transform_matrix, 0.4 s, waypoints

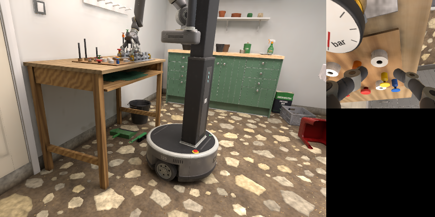R 439 191 907, -1 49 -87, -100 6 4, 48, tips 0 -37 176, 30 124 157, 0 35 178, -30 124 157. Base. Camera -606 1357 999, 48 -81 -32, -85 -52 5
matrix: -0.075 -0.997 -0.008 0.439 -0.869 0.062 0.491 0.191 -0.489 0.044 -0.871 0.907; gripper: 0.048; thumb: 0.000 -0.037 0.176; index: 0.030 0.124 0.157; middle: 0.000 0.035 0.178; ring: -0.030 0.124 0.157
base: 0.000 0.000 0.000

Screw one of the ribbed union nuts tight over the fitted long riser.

matrix: -0.079 -0.997 -0.001 0.441 -0.863 0.068 0.501 0.193 -0.499 0.040 -0.865 0.904; gripper: 0.049; index: 0.030 0.125 0.157
